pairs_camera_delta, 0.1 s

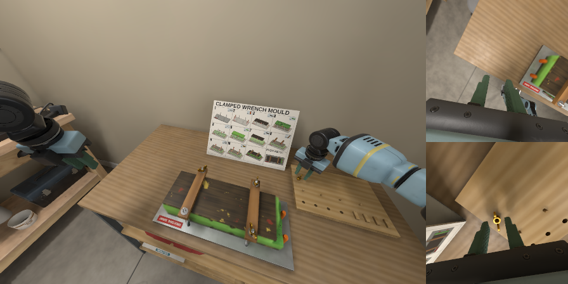R 405 148 648, 1 77 64, 60 51 -62, 30. L -366 65 410, 0 61 79, 100 0 1, 30. Base. Head 0 40. Camera 583, 0 -77 -64

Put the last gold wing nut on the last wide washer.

R: position x=+0 y=+13 z=+12 rotation rx=+0.0 ry=+0.5 rz=+0.6 | L: position x=+0 y=+0 z=+0 | base forward=+0 left=+0 turn_left=+0.0
